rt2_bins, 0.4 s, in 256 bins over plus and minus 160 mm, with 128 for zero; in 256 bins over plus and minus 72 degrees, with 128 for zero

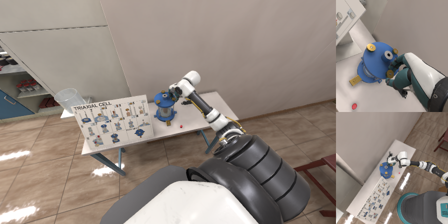R 483 -405 192, 0 -1 -100, 100 4 0, 25, tips 15 26 125, 23 67 125, 6 65 125, -10 40 66, -22 39 60. Base. Head -35 50. Camera 56 -52 714, 52 -37 -77, -58 -81 0

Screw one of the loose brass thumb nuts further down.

0 128 128 129 128 128 51 241 129 137 125 127 123 127 128 123 126 128 128 126 128 128 127 128 128 128 128 128
